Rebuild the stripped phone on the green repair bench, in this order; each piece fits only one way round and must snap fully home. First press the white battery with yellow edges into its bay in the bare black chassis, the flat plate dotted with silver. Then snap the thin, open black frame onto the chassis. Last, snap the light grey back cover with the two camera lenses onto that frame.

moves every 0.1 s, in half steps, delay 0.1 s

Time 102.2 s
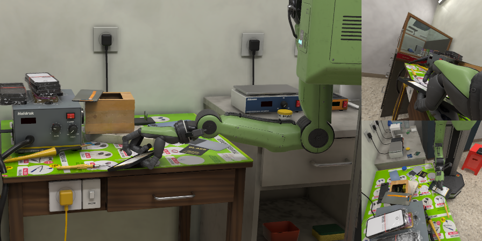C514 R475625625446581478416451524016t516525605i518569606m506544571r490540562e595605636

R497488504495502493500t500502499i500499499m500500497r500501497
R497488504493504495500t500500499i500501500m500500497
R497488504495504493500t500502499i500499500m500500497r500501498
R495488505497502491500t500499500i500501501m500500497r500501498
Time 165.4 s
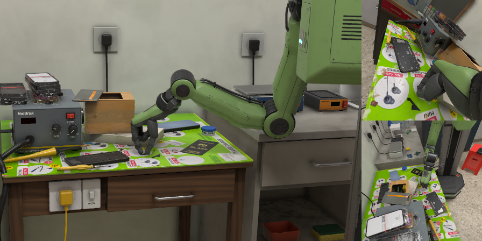C514 R481626656501600503405500531000t515537624i516557626m506544574r490540566e573601657

hold
Rt500504500
Ri501495499
Rt501507497i501491497m500500499r500500499
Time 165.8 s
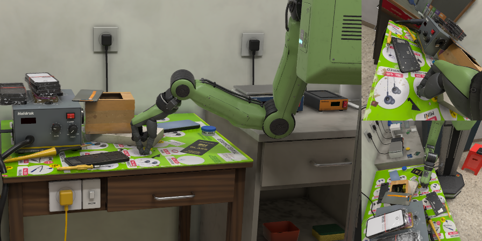C514 R481626655501600503405500531000t514539625i517553626m506544574r490540566e573601657

Rt502511496i502487495m500500497r500500497
Rt502513495i502487495
R500502500t502508498i501495498m500500497r500500497
R500502500500500500500m500500497r500500497
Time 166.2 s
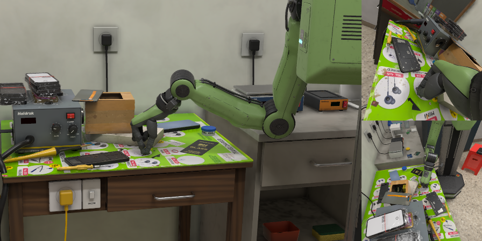C514 R481626655501600503405500531000t514539624i517548625m506544571r490540563e573601657

R500502500502498500500t502508498r500501498
R500502500504492499500t501507498i500498499m500500499
R500502498509486497500t501507499i500499500m500500501r500500501
R500502498511482498500m500500502r500499502
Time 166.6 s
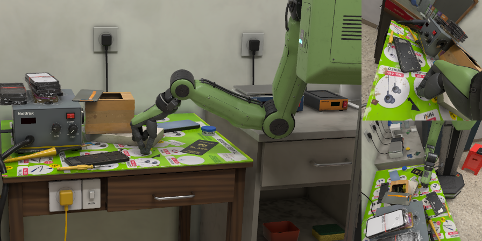C514 R480626655501600505404500527000t514539625i517549625m507544569r490541561e573601657

R500502498511482498500t501506499i500499500m500500503r500499503
R500504498509486497500t501511496i501492497m500500501r500500501
Rt501509497i501492497m500500497r500500497
Rt501506498i501495498m500500497r500500497
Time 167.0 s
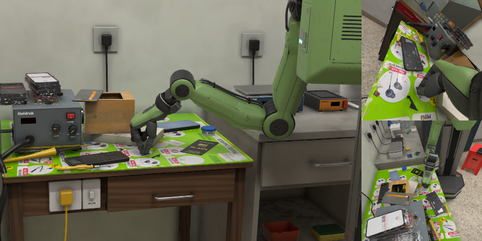C514 R481626655502599512401500516000t514541625i517551625m506544571r490540563e573601656

Rt500502499i500501500m500500499r500500499
Rm500500503r500500503
Rt500502499i500502500m500500504r500500504
Rm500500504
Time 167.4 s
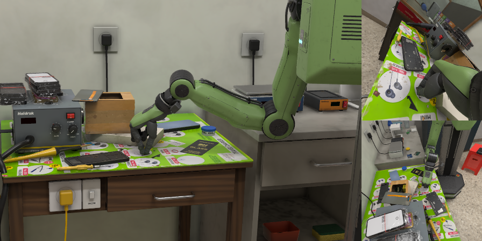C514 R480626655502599512401500516000t514540625i517550625m506544570r490540562e573601655

Ri500501500r500500502
Rt501504499i501500500
Rt501505498i501498499
Rm500500499r500500499
Rt501506498
R498502502502496500500t501508498i500496498m500500498r500500498
R495502503504494499500t501510498i500495498m500500497r500501498
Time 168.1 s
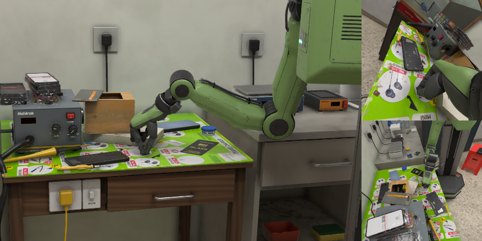C514 R480626655502599512401500516000t514540624i518550625m506544573r490540565e573601655

R491502503506492499500t501509498m500500497r500501498
R489502502506492499500t501506499i500499500m500500499
R489502504506492501500t501504499i499502501m500500501r500499501
R489502504506492501500m500500503r500499502
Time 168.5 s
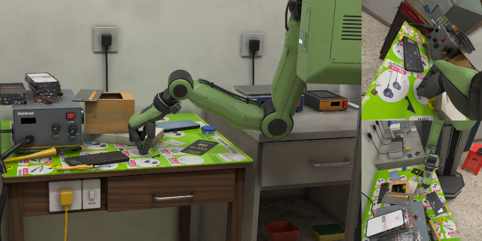C514 R479626655502599516401500510000t514539625i517549625m507544570r490541562e571601655

R489502502506492499500t502511497i501493498m500500502
R489502502506490499500t502514496i502489496m500500498r500501498
R489502502506490501500t502511497i501492497r500500497
R490502500504492501500t501502499i500502500m500500497r500500497
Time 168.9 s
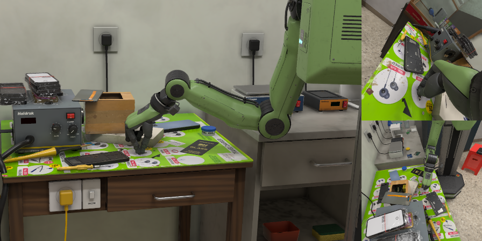C514 R477626656501598521400500504000t514540625i517550625m507544572r490540564e570601655

R494502501502496500500m500500501r500500501
Rm500500503r500500503
Rm500500504r500500504
hold
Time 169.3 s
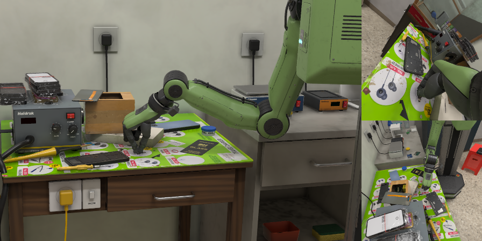C514 R475626656500597523400500500000t513538625i517550625m507544571r490541563e569601654

Rt501505499i500501500
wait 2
Rt501503499i499503501m500500501r500500501
hold
Rt501504499i500501500
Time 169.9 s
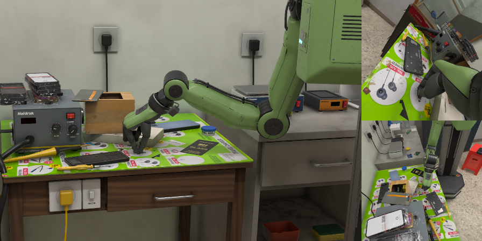C514 R475626656500597523400500500000t513539625i517551625m507544574r490540566e569601655

Rt502515495i502488495m500500497r500500497
R500500500
R500494500m500500497
R502492502500502500500t503513496m500500497r500500497
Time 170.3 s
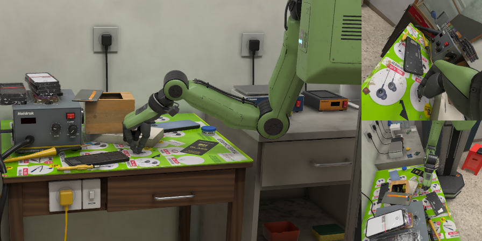C514 R475626656500597523400500500000t513542624i517551625m507544571r490541563e569601655

R505494507498506500500t503514496i502488496m500500497r500500497
R505500507498506500500m500500497
R504506503m500500497r500500497
R502506500502498500500t503505498i501495498m500500497
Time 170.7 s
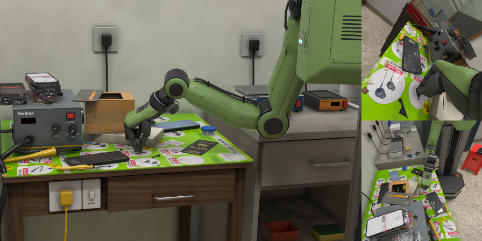C514 R476626657501597522400500503000t513542625i517551626m507544568r490541560e569601656

R500504498506492501500t502502499i500499500m500500499r500501499
R500500498510484500500t502500499i500501500m500500503r500500503
R501500496512480500500m500500505r500500505
R501500496514478502500t501505499i500499500m500500505
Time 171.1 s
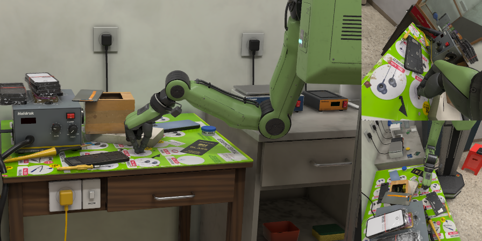C514 R476626658499596527400500495000t513539625i517551625m507544568r490541560e570601655

R501502496516476503500t501507498i500498499r500500503
R503502496516476503500t502509498i501496499
R503502496516478503500t503514495i502488495m500500497r500501497
R503502496516478503500r500500497
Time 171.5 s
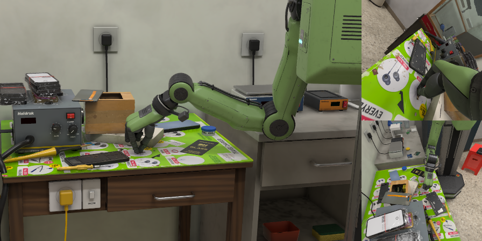C514 R476626657491592538402500478000t513541624i518552626m507544572r490541564e573602655

R503502496517476505500t503513496i501487495m500500497r500500497
R503504496517478505500t502508498i500493498m500500497r500500497
R503504496515480505500t502504499i500496499m500500497
R503502496513482506500i500497499r500501498
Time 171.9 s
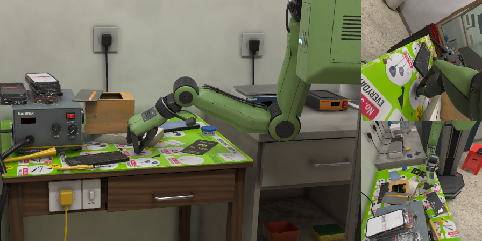C514 R477626657481587546407500462000t513542625i518551626m507544567r490541560e576602654

R502504498513484506500t502503498i500497499m500500501r500500501
R502502498510490504500m500500502r500500502
Ri500499499m500500503r500499503
Rt502505498i501498499
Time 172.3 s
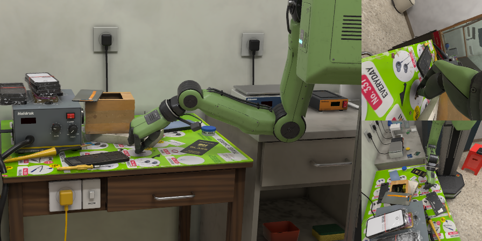C514 R477626657473582551412500453000t513540624i517551625m507544567r490541560e580603654

Rr500500501
Rt501503499i500501500m500500501r500500501
R500500500500500500500t501504499i500501500m500500502r500500501
Rr500500502
Rt501504499
Ri500502500m500500501r500500501
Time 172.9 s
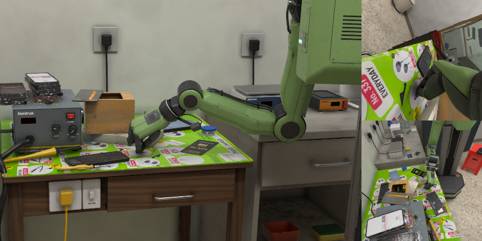C514 R477626657473582551412500453000t513539624i518549625m507544571r490541563e580603654

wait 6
Rt501503498
hold
hold
R500494500500502500500t501505499i501500500m500500499r500500499
R500488500496506501500i500501500
R500490502488514500500t501501500i500505501m499500500r500499500
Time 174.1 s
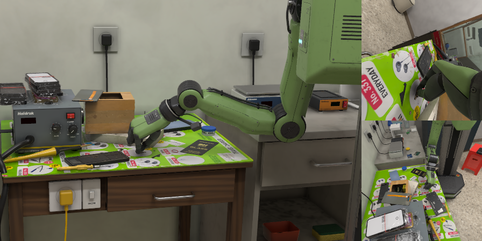C514 R477626657474582551411500454000t513539623i518549625m507544571r490541563e580603654

R499496506480522499500t501494500i499511502m500500503r500499502
R497498508478526498500t501491500i499515502r500500503
R499498506478528498500i499514501m500500503
R499498506478528498500i498509500
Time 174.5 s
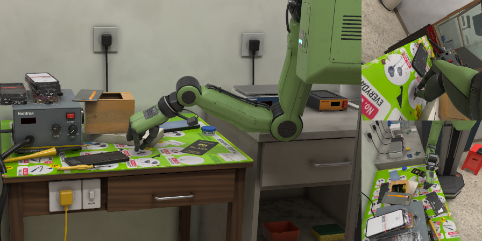C514 R477625657481588543406496467000t514535624i518554627m506544573r490540565e578602655

R499498506480528499500t500499500i498503498r500500501
R499500506480528499500t501501500
R499500508480528499500
R499498508480528501500
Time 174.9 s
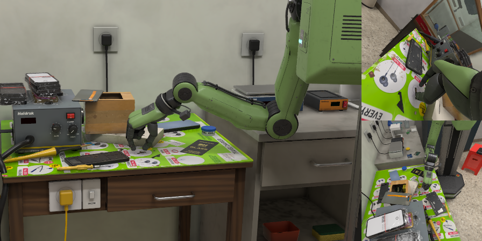C514 R477625658489594533401493485007t514530624i516562626m506544574r490541566e575601657

R501498506480528501500t500501500
R501500506482528501500
R499500508482528499500
R499500508482528499500t500501500
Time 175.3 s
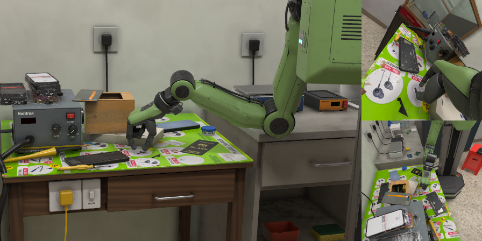C514 R477625659495598520401493508006t515532624i516562626m506544574r490540566e573601658

R501500506482528501500
R501500506484526501500
R501500504488520500500
R500498502494510501500
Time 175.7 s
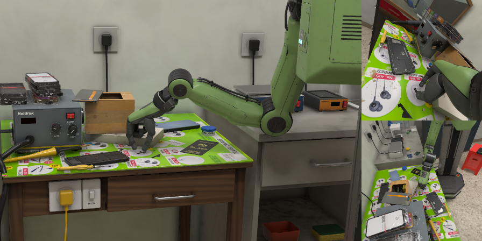C514 R477625660498600506405496532005t515533624i516562626m506544574r490540566e572600660

hold
hold
R500504500
R500508502
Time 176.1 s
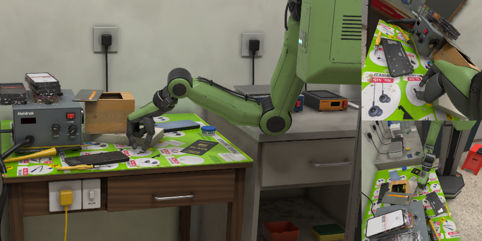C514 R477625660497600503407496536005t515533624i516562626m506544574r490540566e571600660

R498510502
R498508502
hold
Rt501501501
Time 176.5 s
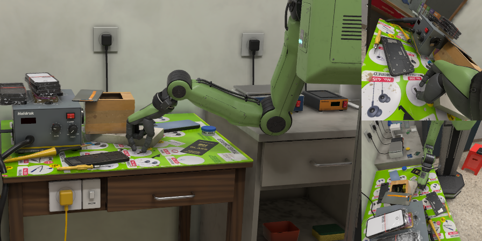C514 R477626660497600503407496536005t515532624i516562626m506544574r490540566e572600660

R500504500
hold
Rt501501500
hold
Rt502501500
R500504502
R499502504
R497502506
R495502507t502501500
R492502509502500498500
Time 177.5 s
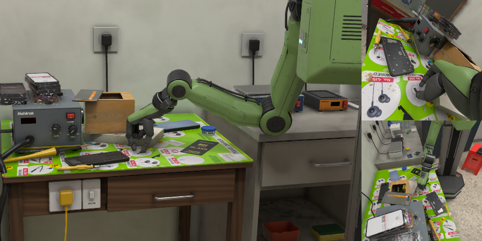C514 R477626661497600503407496536005t515533625i516562626m506544574r490540566e571600660

R492502509
R492502509
R495502507
R493502507502500500500
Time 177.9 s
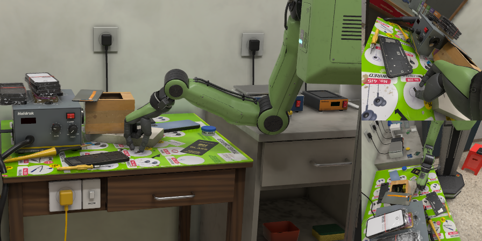C514 R475626662498600504407497536005t516533625i516562626m506544574r490540566e570599660

R493502505t499502499
hold
R500502502
hold
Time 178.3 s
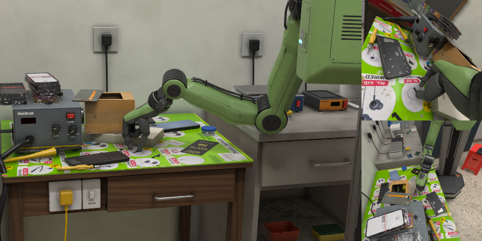C514 R474626663498600505407497536004t516534624i516562626m506544574r490540566e569599661

Rt499500500
hold
R500496498501498494500t498499500
R503490496504494487500
R503488492507488483500t499499500
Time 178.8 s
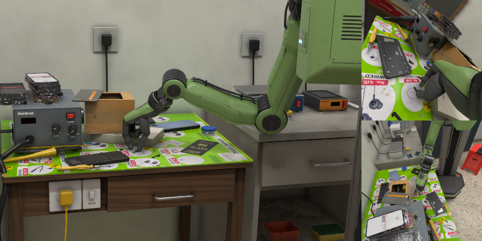C514 R474626663500600506407498535003t515535624i516562626m506544574r490540566e568599660

R506492489509482481500t501499500
R508496489511478482500
R508496489511476482500
R506500491509480485500
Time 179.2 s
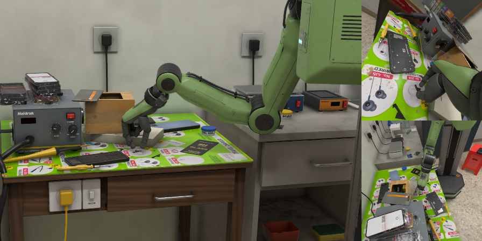C514 R476624661512598513403508524004t515533624i516562626m506544574r490540566e563598658

R503502492506486491500
R503506496503494494500
R500508500
hold
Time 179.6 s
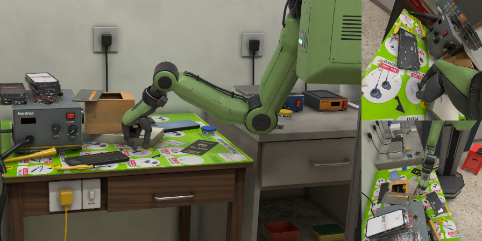C514 R477625660518597519402515514004t515533624i516562626m506544574r490540566e561598656

hold
R500500498500500500500
hold
hold
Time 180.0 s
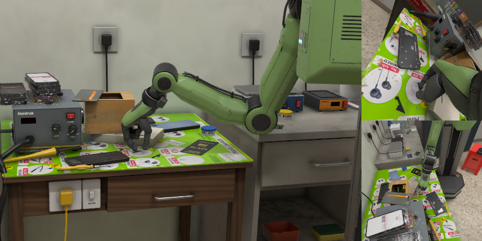C514 R477625660518597519402516514004t515533624i516562626m506544574r490540566e561598656

hold
R500502500
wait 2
R501502492500498500500
R501502484498494500500i499500500
R502502478498494500500
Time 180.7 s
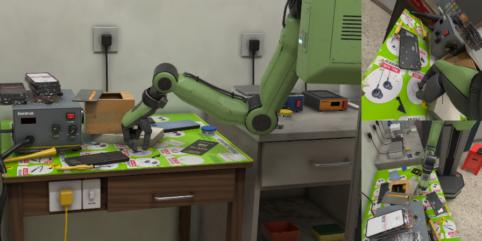C514 R477625659518597519402515512004t515533624i516561625m506544574r490540566e561598655

R502502478498494500500
R502502478498494500500i500500501
R502502478498494500500
R502502478498492500500
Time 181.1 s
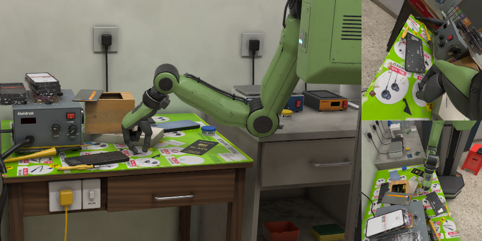C514 R477625654517597518402516508003t515533624i515560626m506544574r490540566e562599652

R501500480498494500500i500501500
R500488488
R499478496500498500500
R498480498i500502500
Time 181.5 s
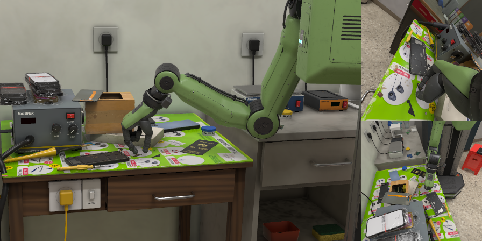C514 R478624651516597518401516504003t515533624i516560626m506544575r490540566e562600650

hold
hold
hold
R501476496500502502500t499495500i499506500
R500452486497504504500t499486500i499514500
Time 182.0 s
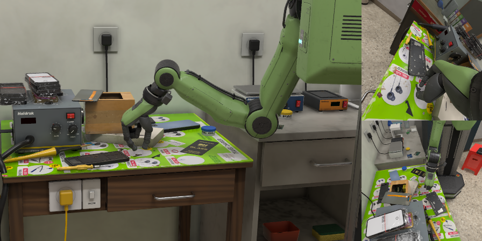C514 R478622651516597518401516504004t515533624i516562626m506544575r490540566e561600650

R500448464488506508500t500479500i499521500
R502458443482510511500t501474500i500526500
R503464434476512512500t500477500i500522500
R504466432473512514500t500485500
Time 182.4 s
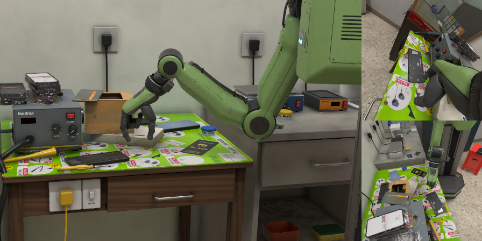C514 R478613644511599510401510507034t515514624i515582626m506544574r490540566e559599646

R502466431473512514500
R502468431471512513500i500500499
R501468433472512511500
R503470436472512509500
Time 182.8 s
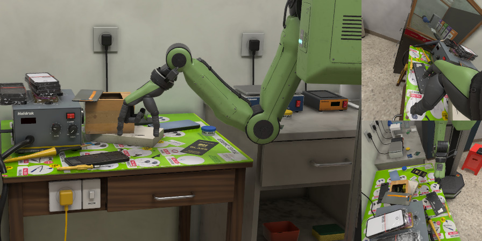C514 R478605628501599489401503515055t515499624i515596626m506544574r490540566e560601636

R501474445474510508500
R501480458481508507500
R500490476489504504500
hold
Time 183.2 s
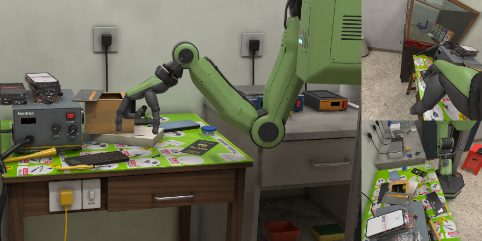C514 R478599616493596471403500522055t515499624i515595625m506544574r490540566e561601627

hold
hold
hold
hold
